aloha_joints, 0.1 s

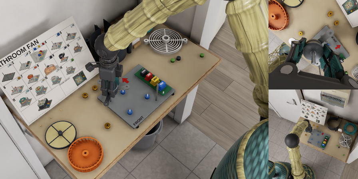R joints 151 -3 5 113 0 -37 -11, 679 -166 1048, 2 0 -100, 27 -96 0, 53. Torso joints 648. Base. Camera 242 423 2008, 29 -52 -80, -87 -49 0
[2.641, -0.046, 0.079, 1.973, 0.002, -0.650, -0.188, 0.47, 0.648, 0.000, 0.000, 0.000]

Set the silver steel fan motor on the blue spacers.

[2.673, -0.003, 0.037, 2.029, -0.026, -0.633, -0.221, 0.38, 0.648, 0.000, 0.000, 0.000]
